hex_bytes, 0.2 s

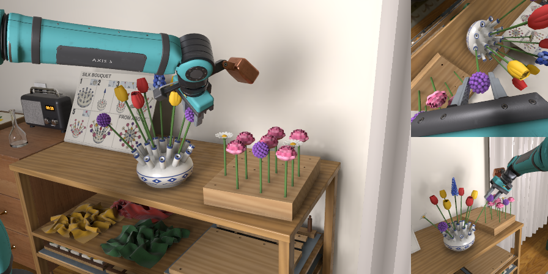R -52 316 1065, -8 76 64, -55 -57 61, 40. Base. Camera 570, -2 34 94, 100 6 0

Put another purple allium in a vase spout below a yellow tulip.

8297FC87D800800800B86800800800
